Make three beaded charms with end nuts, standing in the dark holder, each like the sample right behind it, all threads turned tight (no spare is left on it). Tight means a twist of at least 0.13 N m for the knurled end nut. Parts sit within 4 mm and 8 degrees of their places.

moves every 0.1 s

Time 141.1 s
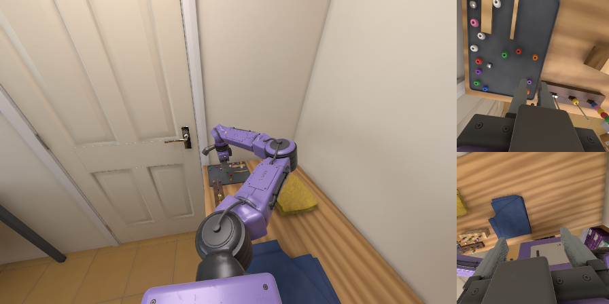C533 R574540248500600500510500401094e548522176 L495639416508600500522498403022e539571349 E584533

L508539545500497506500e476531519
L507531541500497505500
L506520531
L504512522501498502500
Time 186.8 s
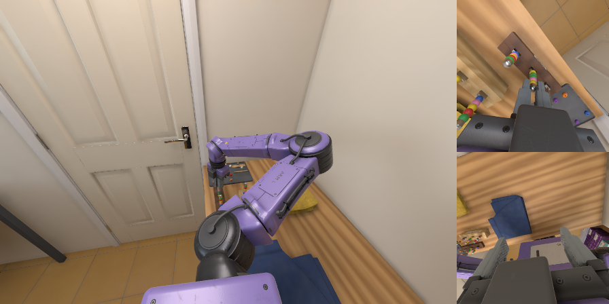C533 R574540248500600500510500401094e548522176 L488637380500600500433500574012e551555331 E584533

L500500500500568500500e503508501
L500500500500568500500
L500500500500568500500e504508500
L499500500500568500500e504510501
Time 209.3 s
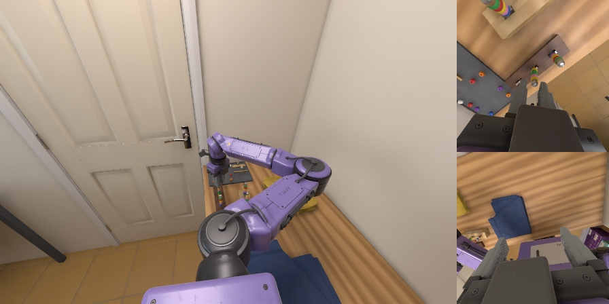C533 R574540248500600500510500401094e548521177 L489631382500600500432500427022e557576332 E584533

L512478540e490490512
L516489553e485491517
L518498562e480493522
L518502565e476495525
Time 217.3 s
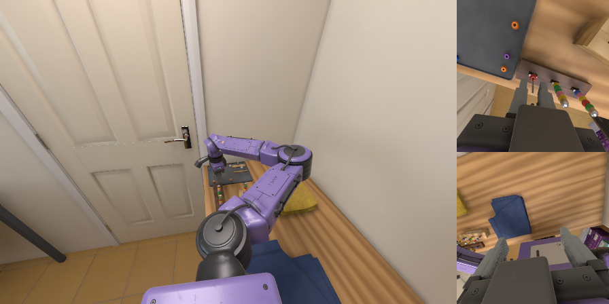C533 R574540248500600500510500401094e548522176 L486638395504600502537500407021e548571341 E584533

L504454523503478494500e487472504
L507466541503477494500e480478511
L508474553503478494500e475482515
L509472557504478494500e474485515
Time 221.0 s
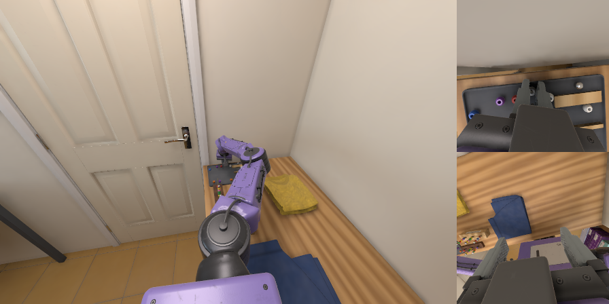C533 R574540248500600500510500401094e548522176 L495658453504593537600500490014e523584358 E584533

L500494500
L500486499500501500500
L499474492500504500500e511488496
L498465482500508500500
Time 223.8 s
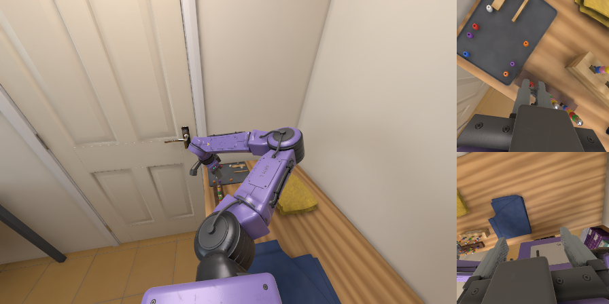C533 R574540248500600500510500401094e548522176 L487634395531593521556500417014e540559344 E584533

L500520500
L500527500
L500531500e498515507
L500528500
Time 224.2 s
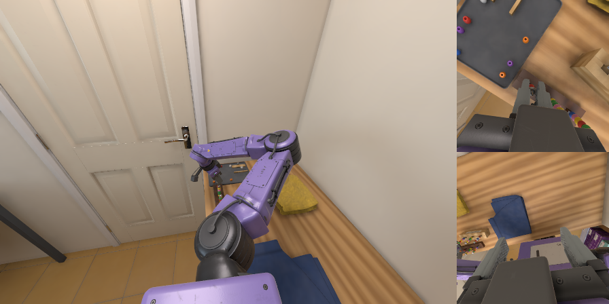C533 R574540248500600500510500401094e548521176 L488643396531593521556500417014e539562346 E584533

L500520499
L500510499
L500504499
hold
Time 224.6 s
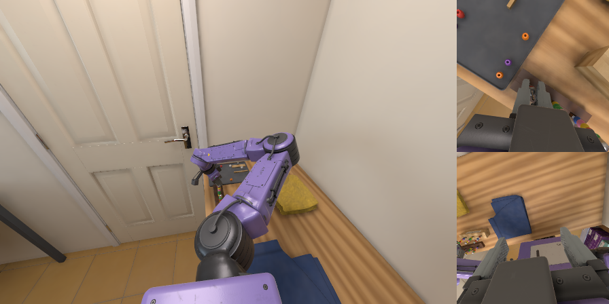C533 R574540248500600500510500401094e548521176 L488647395531593521557500418014e539564347 E584533

hold
hold
L500500500500500500510
L500500500500500500508
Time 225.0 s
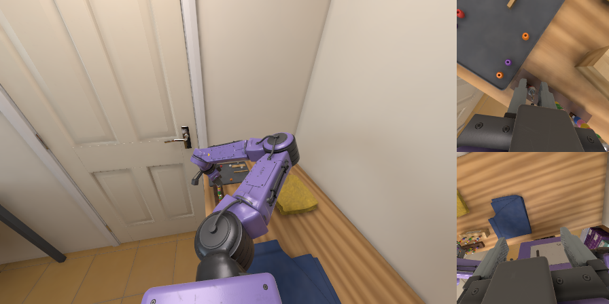C533 R574540248500600500510500401094e548521176 L488647395531593521557500418024e539564347 E584533

hold
hold
L500496499
L500489499
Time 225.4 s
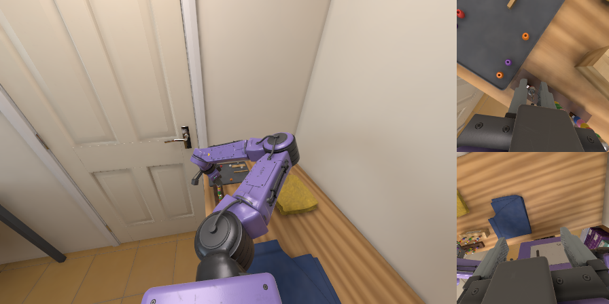C533 R574540248500600500510500401094e548521176 L488647395531593521557500418022e539564347 E584533

L500476500
L500461500
L499454504500497500500e504484491
L496458511500491500500
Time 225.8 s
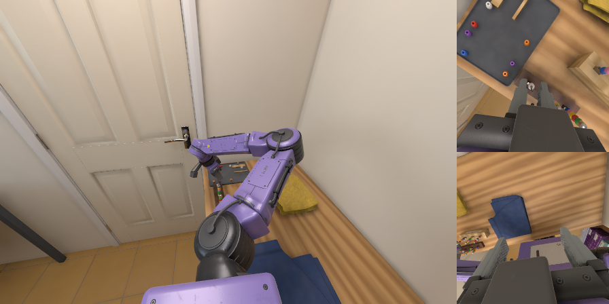C533 R574540248500600500510500401094e548522176 L487634396530593522558500419022e540559344 E584533

L494470519500485500500
L492484525500480500500
L491494528500478500500
L491499528500477500500
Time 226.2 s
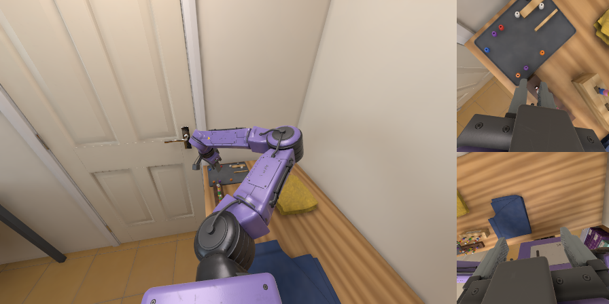C533 R574540248500600500510500401094e549522176 L485628405524593528576500435022e540558344 E584533

L491500528500477500500e497507505
L491500528500477500500e498509505
L491499528500477500500e498509505
L491499528500476500500e498508505
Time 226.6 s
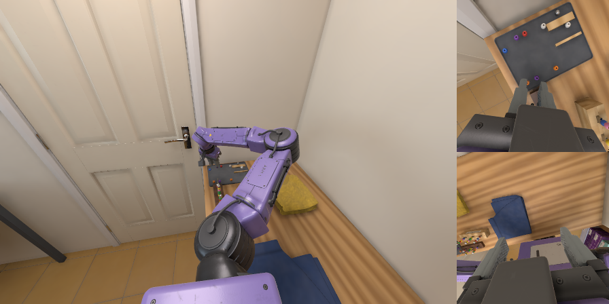C533 R574540248500600500510500401094e548522176 L481628415516593533591500458022e538560346 E584533

L491500527501476500500
L492500527501477500500
L493501526501477500500
L492502525500477500500
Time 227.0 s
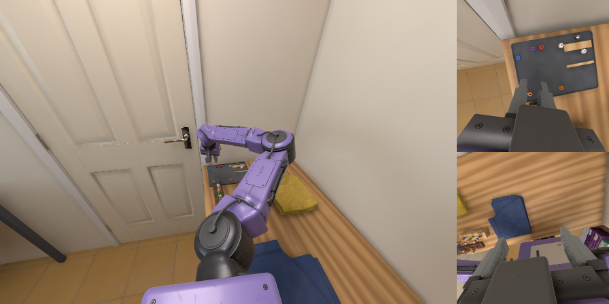C533 R574540248500600500510500401094e548522176 L479629424506593537599500486022e537563348 E584533

L492503523500477500500
L492504522500477500500e497512505
L493505520501477501500e499516505
L494506518501477501500
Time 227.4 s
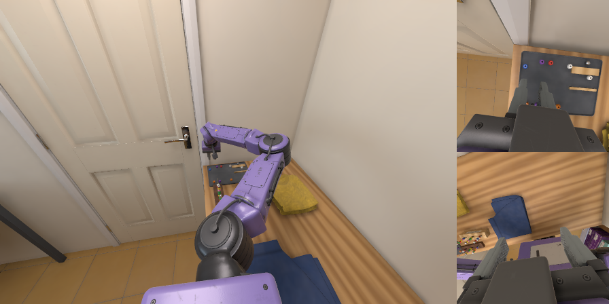C533 R574540248500600500510500401094e549522176 L476630432495593537599500514022e535566350 E584533

L494508515500477500500
L494510512500477500500
L494513509500477500500
L494516505501476500500
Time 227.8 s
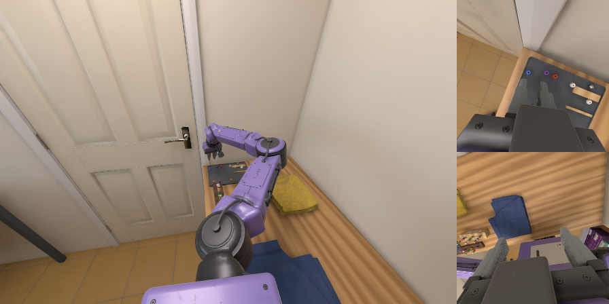C533 R574540248500600500510500401094e548522176 L474634436485593534591500541022e534571352 E584533

L496519501501476500500
L496522497500477500500e503516500
L497524495500477500500e502517501
L496524496500477500500e500518502
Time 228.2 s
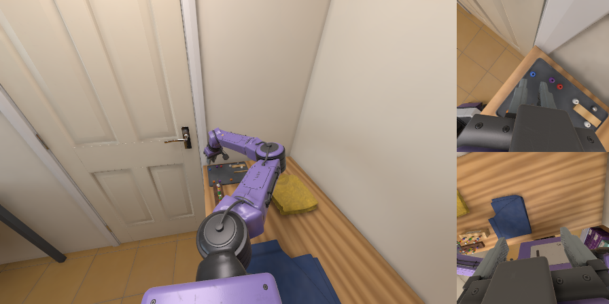C533 R574540248500600500510500401094e548521176 L472642435476593528576500565022e534575353 E584533

L495523499500477500500
L494520504500477500500
L494516507500478500500
L495512510500480500500
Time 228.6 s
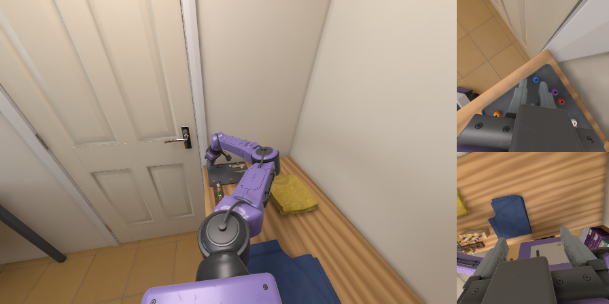C533 R574540248500600500510500401094e548522176 L470649437469593520555500584022e531581355 E584533

L495509510500485500500
L496505509500489500500
L498503505500494500500
hold
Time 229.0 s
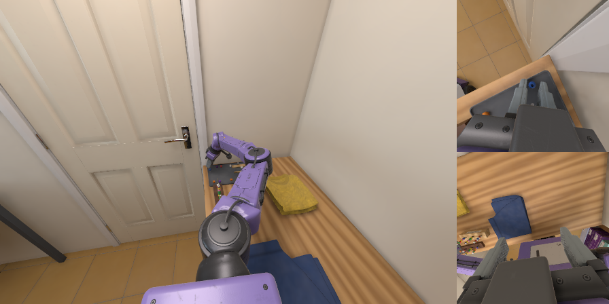C533 R574540248500600500510500401094e548522176 L469651439467593516544500590022e526583357 E584533

hold
L500499500
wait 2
L500508501
L499516501
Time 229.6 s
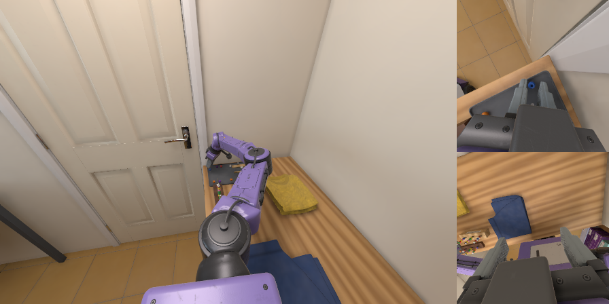C533 R574540248500600500510500401094e548522176 L469651440466593516544500590022e525584358 E584533

L499521501
L499519500
L500512500
hold
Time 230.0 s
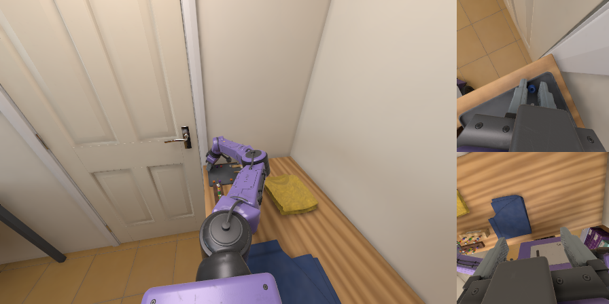C533 R574540248500600500510500401094e548521176 L469658440466593516544500590022e524586358 E584533

L501501500
L500500500500500500489
hold
hold
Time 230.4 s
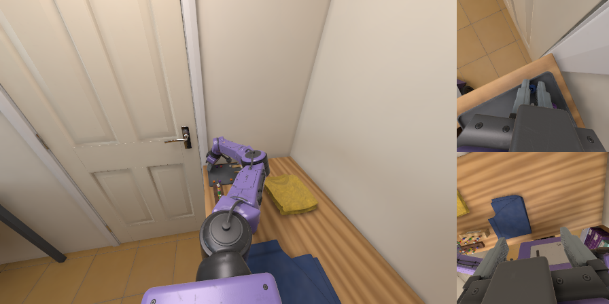C533 R574540248500600500510500401094e548522176 L469658440466593516544500590015e523586358 E584533

hold
L500500499500500500496
L500500499500500500505
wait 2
L500493500
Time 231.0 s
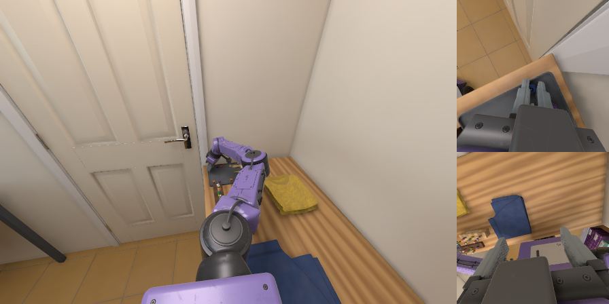C533 R574540248500600500510500401094e548522176 L469658440466593516544500590015e524586358 E584533

L501485499e505496498
L503472492500504500500e518488493
L506462483500509500500e529481486
L510460471501515500500e539477481
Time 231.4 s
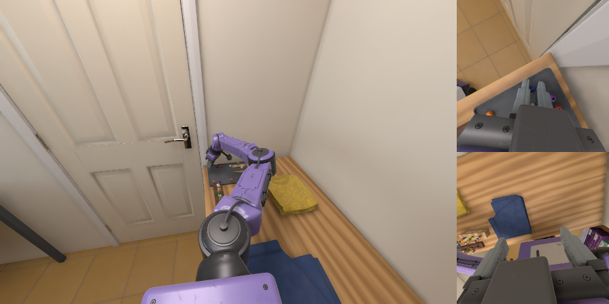C533 R574540248500600500510500401094e548521176 L470649436468593519550500587015e529583356 E584533

L513463462500519500500
L515467457500522500500
L516470456499523500500
L516471455499523500500e533476468
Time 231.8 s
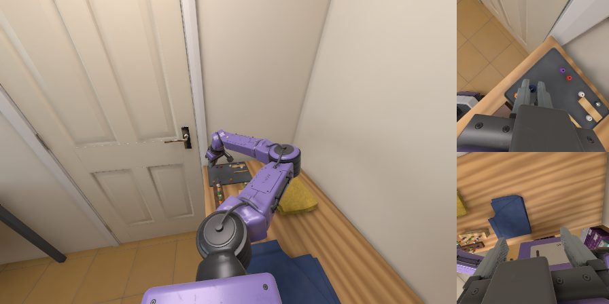C533 R574540248500600500510500401094e548522176 L476637422474593527571499571015e543573346 E584533

L516473454499523501500
L517478453499524500500
L517484452499523500500
L516491454499521500500e519484469
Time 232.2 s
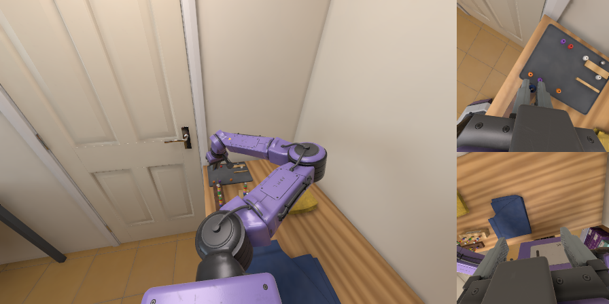C533 R574540248500600500510500401094e548522176 L481630406482593533587500549014e553565335 E584533

L514496459499518500500e517490472
L511500470499514500500e512496480
L508501480499510500500
L504501490
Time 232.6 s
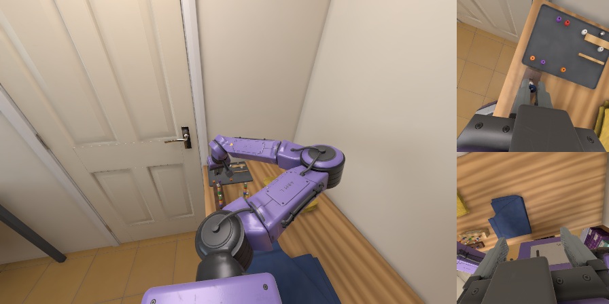C533 R574540248500600500510500401094e548521177 L485629396487593535594500534014e557563326 E584533

L501501495
hold
hold
hold
L501506500
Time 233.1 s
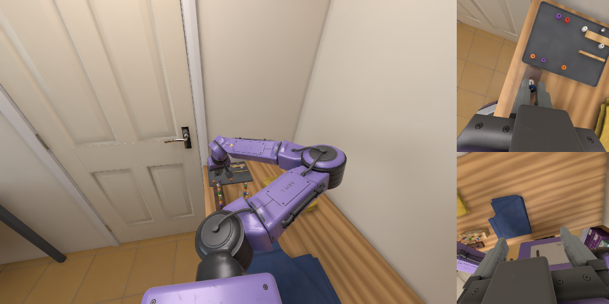C533 R574540248500600500510500401094e548521176 L485629395488593535594500533014e558562326 E584533

L501511500
L500515500
L500517500
L500522500
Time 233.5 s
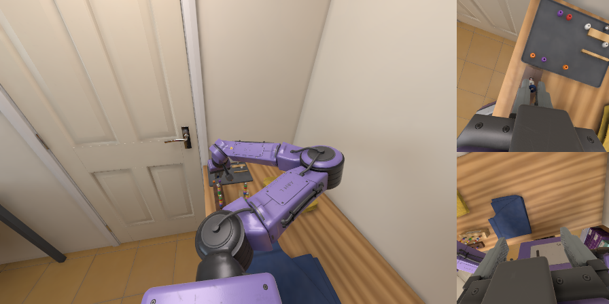C533 R574540248500600500510500401094e548522176 L486634395488593535594500533014e558564327 E584533

L500527500e500512506
L500527500
L500523499
L500513499
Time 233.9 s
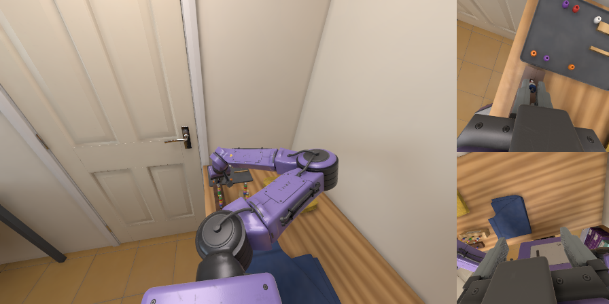C533 R574540248500600500510500401094e548522176 L486643395488593535594500533014e557567329 E584533

hold
hold
L500500500
hold
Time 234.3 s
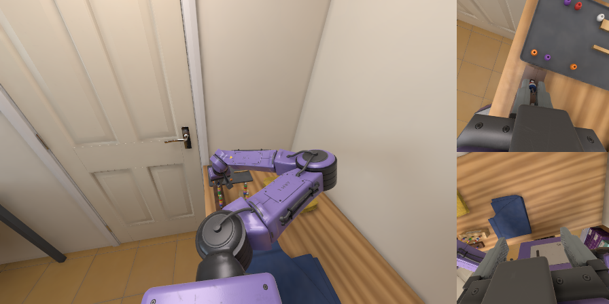C533 R574540248500600500510500401094e548522176 L486644395488593535594500533014e557568329 E584533

L500500500500500500510
L500500500500500500507
hold
hold
